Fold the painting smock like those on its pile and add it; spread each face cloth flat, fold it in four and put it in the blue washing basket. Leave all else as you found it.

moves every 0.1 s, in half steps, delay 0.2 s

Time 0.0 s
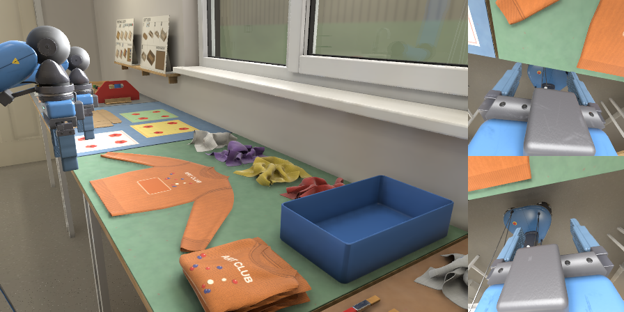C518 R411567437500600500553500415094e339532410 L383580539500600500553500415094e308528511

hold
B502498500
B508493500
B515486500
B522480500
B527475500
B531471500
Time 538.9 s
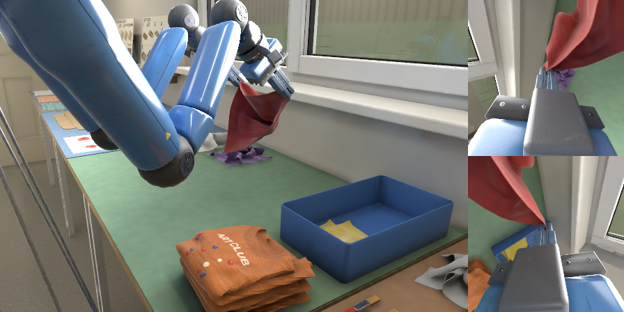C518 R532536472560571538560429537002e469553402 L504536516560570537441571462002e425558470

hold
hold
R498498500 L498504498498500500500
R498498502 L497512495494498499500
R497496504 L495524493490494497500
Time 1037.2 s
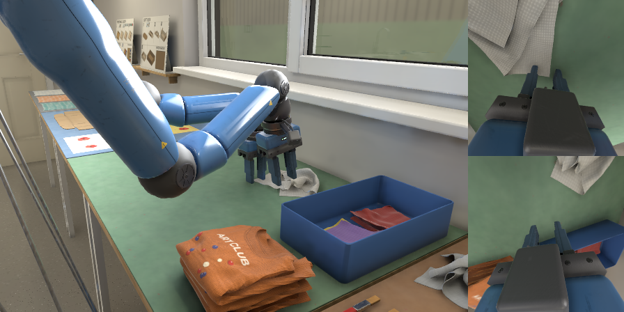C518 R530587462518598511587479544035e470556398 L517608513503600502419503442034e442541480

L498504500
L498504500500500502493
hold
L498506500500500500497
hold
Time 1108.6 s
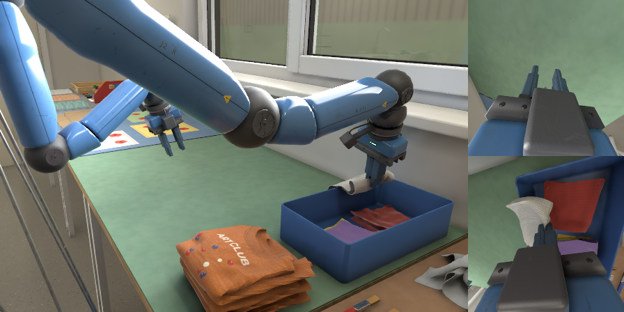C518 R579584447506596528553521418004e504533395 L457587519526595516419531450031e390569461

R510502487
hold
R500500498
hold
hold
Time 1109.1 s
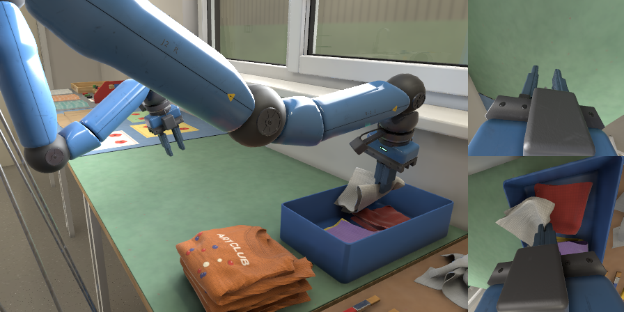C518 R583585443506596528553521418004e506532393 L457587519526595516419531450031e390569461

hold
hold
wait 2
R503500496
R505502493
R510506487502498498500
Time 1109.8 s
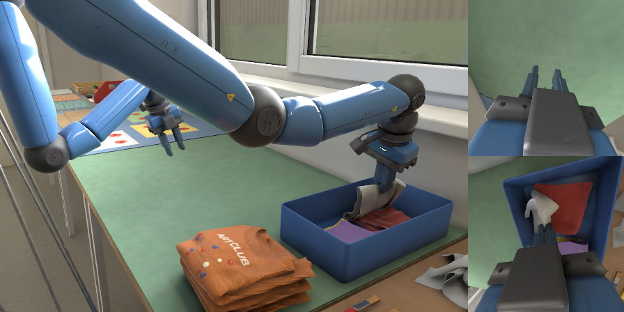C518 R583585443506596528553521418004e506532393 L457587519526595516419531450031e390569461

R513510484
R513510482
R513508484
R510506487
R508504491
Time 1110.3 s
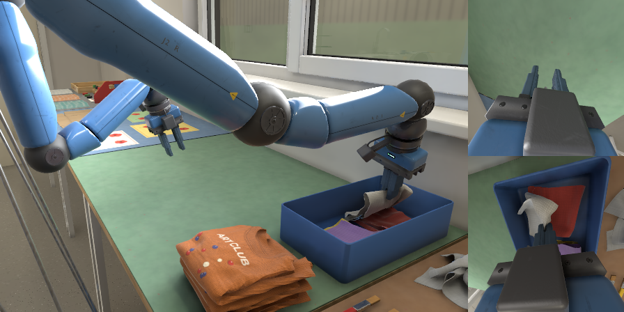C518 R586587439507595529553521418004e508531391 L457587519526595516419531450031e390569461

R505502495
hold
hold
hold
R500502498498500500500
R503508494
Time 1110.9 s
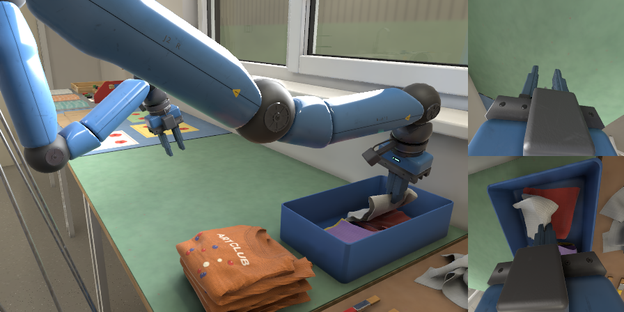C518 R587588437507595529553521418004e509530390 L457587519526595516419531450031e390569461

R506514491
R508518487498500498500
R508518487
R506518487498500500500
R506516489496500499500
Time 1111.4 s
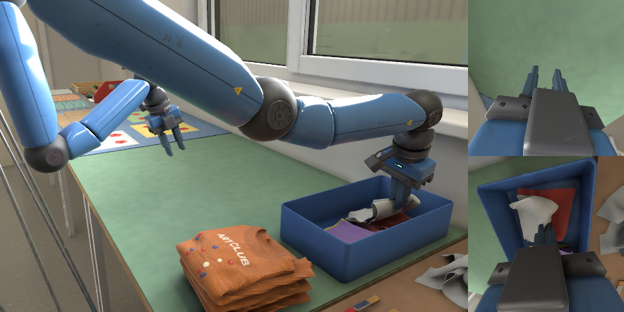C518 R589592435508596528554519418004e510529390 L457587519526595516419531450031e390569461

R505514493
R505514493498500498500
R505514493496500499500
R503512492496500499500
R503510492496502497500
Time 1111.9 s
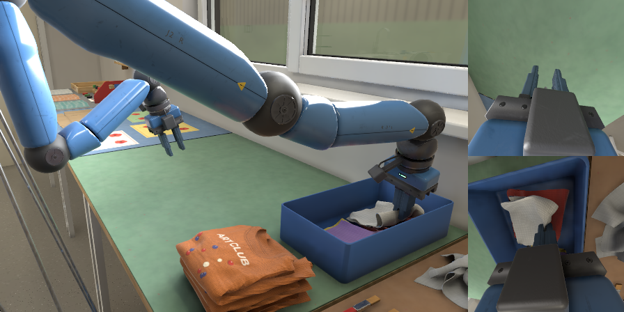C518 R590597432508596525554517417004e511527390 L457587519526595516419531450031e390569461

R503512492496502497500
R503510494496500497500
R503508496496500497500
R503506496
R502502498498500500500
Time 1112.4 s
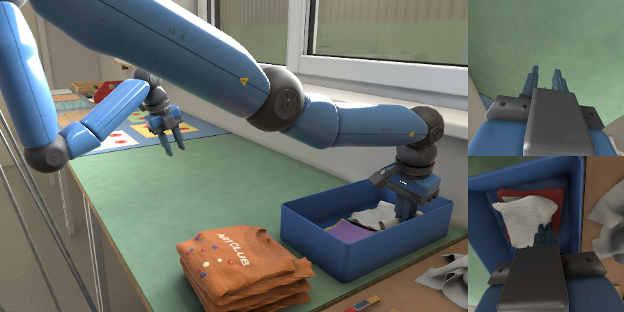C518 R591600431510597522554513417004e512525390 L457587519526595516419531450031e390569461

hold
hold
hold
R500500498498500498500
hold
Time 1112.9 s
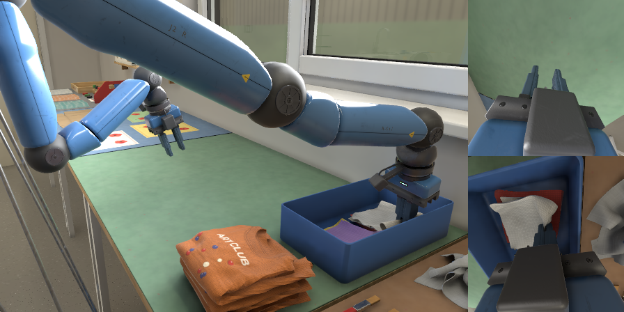C518 R592600430511597520554512416004e513524391 L457587519526595516419531450031e390569461

R501500496496502497500
R503500494494502497500
R503500494492500497500
R503498494492500497500
R503500494494502497500
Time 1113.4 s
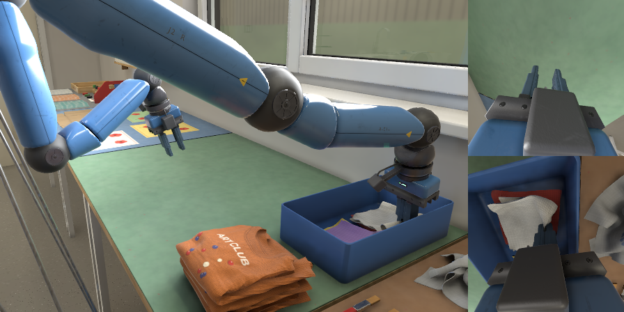C518 R592601429513598517553508416004e512525391 L457587519526595516419531450031e390569461

hold
R501500496498500498500
hold
hold
hold
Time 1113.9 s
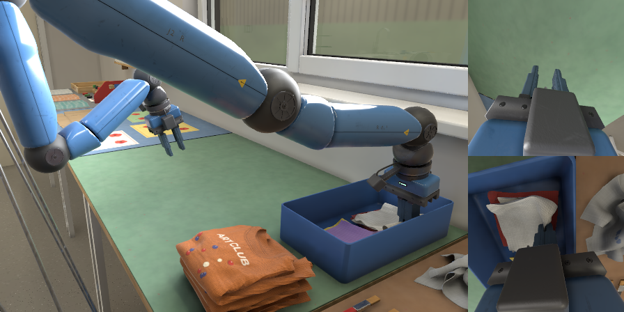C518 R593601428515598513553503415004e511526391 L457587519526595516419531450031e390569461

R500500502502500500500
R497500504504500503500
R497500506504500503500
R497500506504498503500
R497500506506498503500
R497500504506500503505
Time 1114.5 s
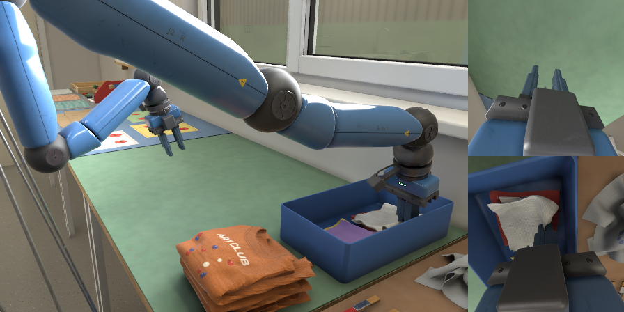C518 R592601429514598515553505415004e512525391 L457587519526595516419531450031e390569461

hold
R500498500502500502511
hold
R500498500502500500507
hold
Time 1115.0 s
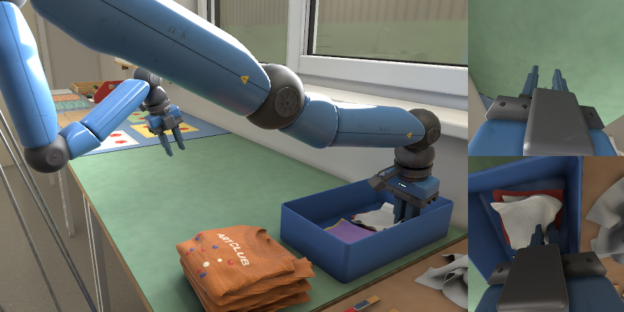C518 R592601430512598519553510416015e513524391 L457587519526595516419531450031e390569461

R500498498
R500496498
R500494498
R500494498
R499492496498500500503
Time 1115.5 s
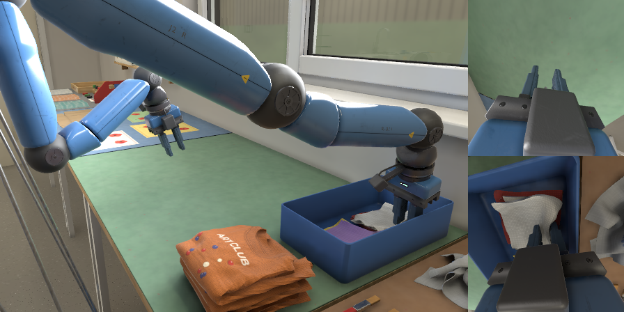C518 R592600430511597519553511416022e513524390 L457587519526595516419531450031e390569461

R499490496
R500488498498500498500
R498488500
R496486499498500500500
R498482500498500500500
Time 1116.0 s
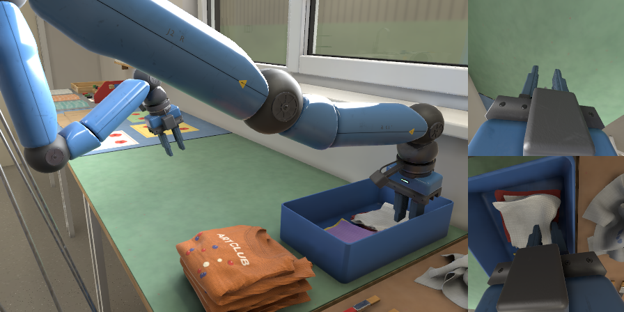C518 R592598429512598518553509416025e512526390 L457587519526595516419531450031e390568461

R498480500498500498500
R496480499
R496478499498500498500
R496476501
R494478501498500498500
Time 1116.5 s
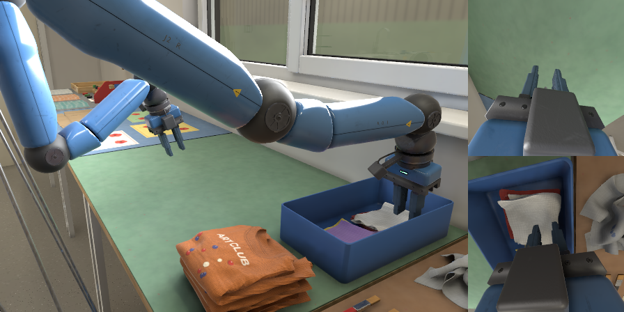C518 R591594429513598517553507416025e509530390 L457587519526595516419531450031e390569461

R489476502
R485472504498500498503
R479470507499502496500
R470470509499502494504
R470470511501500494500
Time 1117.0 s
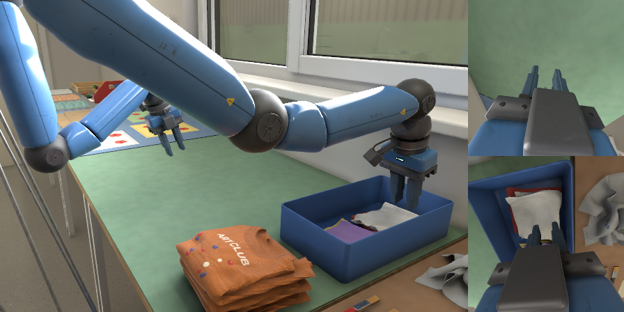C518 R589587429516598515553505416025e506534390 L457587519526595516419531450031e390569461

R472472512501500496500
R478480509500500498500
R485488506500500498500
R493492503
hold
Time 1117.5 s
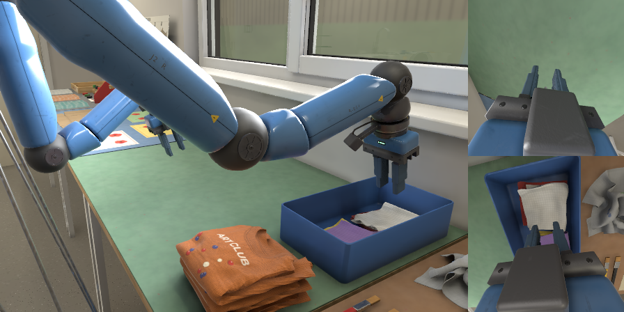C518 R582579432520597515553502415029e499541390 L457587519526595516419531450031e390568461

hold
hold
R492496497500500500509
R483492493500500498516
R471488491501500496500
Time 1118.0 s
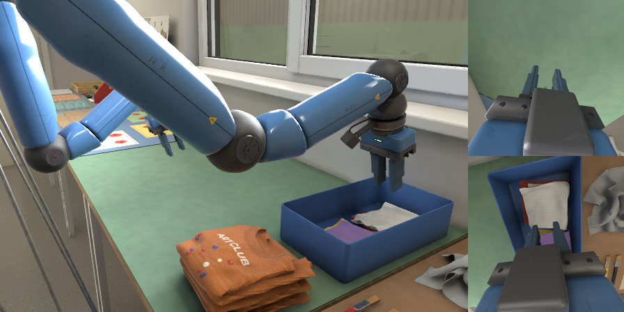C518 R581578432521597515553502415029e498542390 L457587519526595516419531450031e390569461

R461482490501500496524
R454480486501500496500
R450478484501500494507
R450480486501500494500
R451484488501500496509
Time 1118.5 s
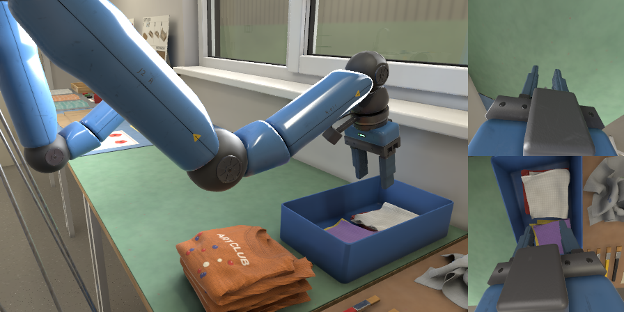C518 R571574429525596516553501415059e491548388 L457587519526595516419531450031e390569461

R453486488503500496500
R451488488503500494508
R449490488503500494500
R449490490503500494509
R451490490505500495500
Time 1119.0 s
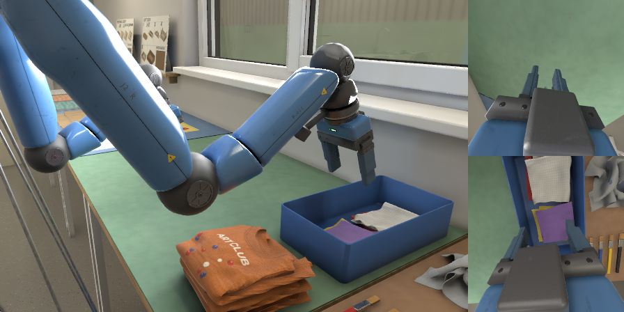C518 R557570426530594518553499415077e481556384 L457587519526595516419531450031e390569461

R457492491503500496508
R469494493502500498500
R480496497502500498500
R490498498
hold
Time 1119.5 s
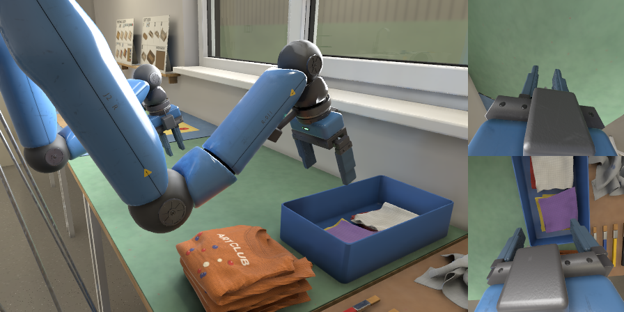C518 R546567424534592521553500415094e471562380 L457587519526595516419531450031e390568461

hold
R491500503500500498500 L498498500500500498507
R481498507 L496496499500500498513
R466496511503500496500 L492492499500500498500
R455496515503500494500 L490490500503500496519
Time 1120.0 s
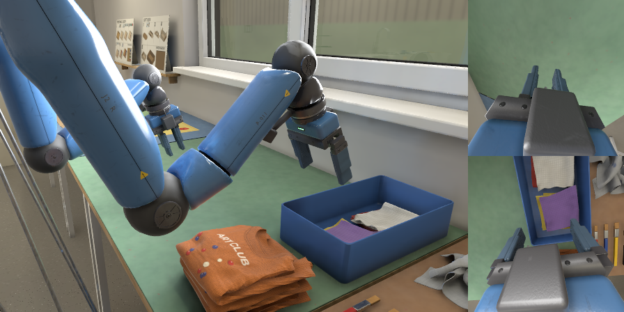C518 R544567424535591521553500415094e469562379 L457587519527595516419532450031e390569461

R446496520503500494500 L488488500503500494500
R442494521505500495500 L486486500503500494506
R440496523505500495500 L484484499505500493500
R442498523503500494500 L482484499505500493507
R441500527503500494500 L480484499505500493500
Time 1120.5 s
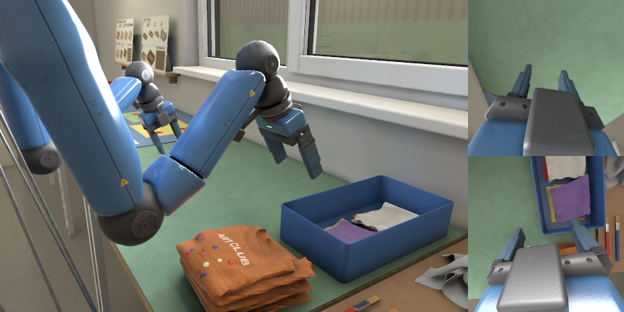C518 R530566429540588524552500415094e460566378 L454584519531593519421536451056e387569459

R438502531503500496500 L482482499505500493506
R433504536503500496500 L482482499505500493500
R429504541503500494500 L482482501503500492506
R424504544505498495500 L480482499503500492500
R422504546505498497500 L482482501505498493506
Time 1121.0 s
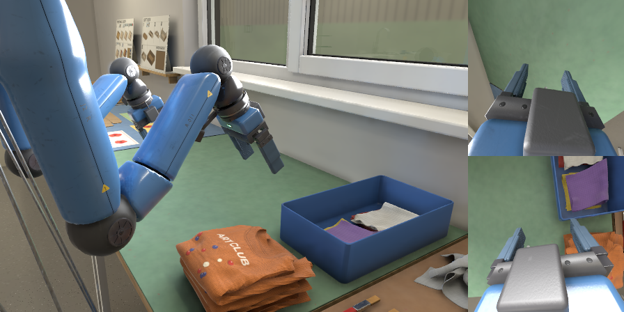C518 R512567438544586526552499415094e450568374 L448579519538590523423544453075e383569454

R426504545503500496500 L484484499505500493500
R432506542503500496500 L486486500503500494507
R441506537 L488488500503500494500
R451504530502500498500 L490492500503500496506
R464502523 L492494499502500498500
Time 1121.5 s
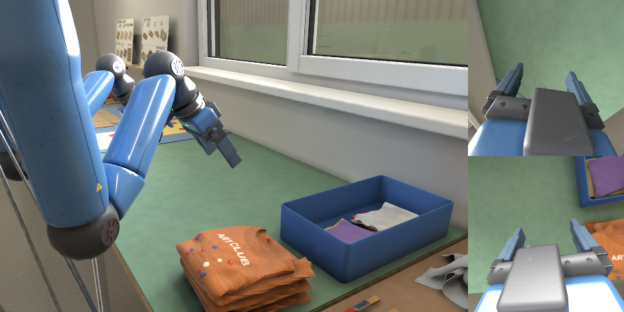C518 R492568450548583529552500415094e444568373 L444575519544586527427551455088e379569450

R477502515 L496494499500500498500
R489502506 L498498500500500498500
hold
L500500500
hold
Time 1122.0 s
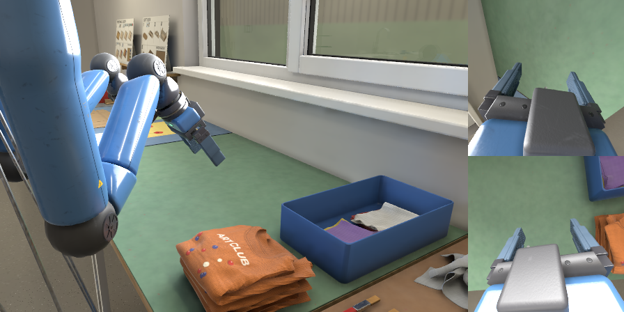C518 R485569454549582530552500415094e442568374 L442573519545585528428553456094e378569448

hold
R500498500500500498500
hold
hold
hold
hold
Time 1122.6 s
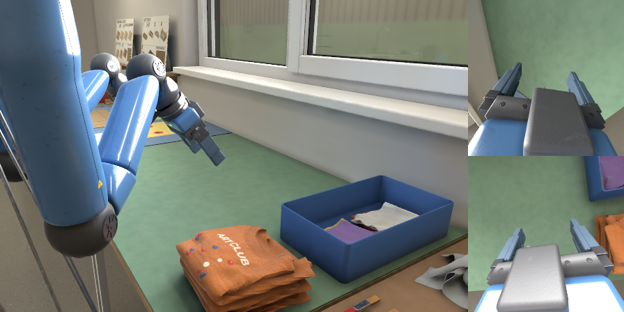C518 R485568454549582530552500415094e442568374 L442573519545585528428553456094e378569448

hold
hold
hold
hold
hold
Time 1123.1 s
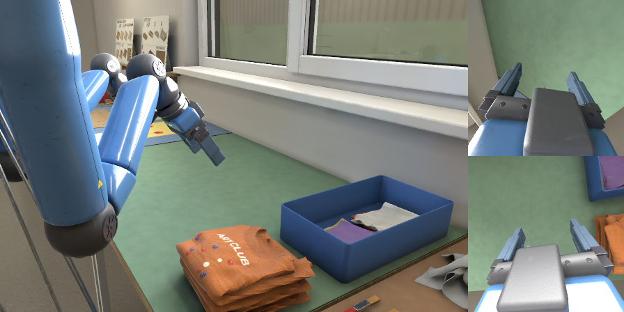C518 R485568454549582530552500415094e442568374 L442573519545585528428553456094e378569448

hold
hold
hold
hold
hold
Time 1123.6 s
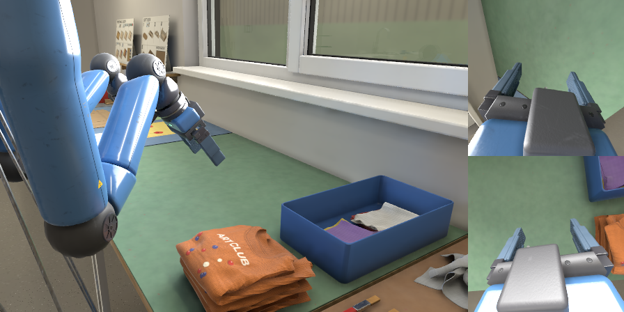C518 R485568454549582530552500415094e442568374 L442573519545585528428553456094e378569448

done
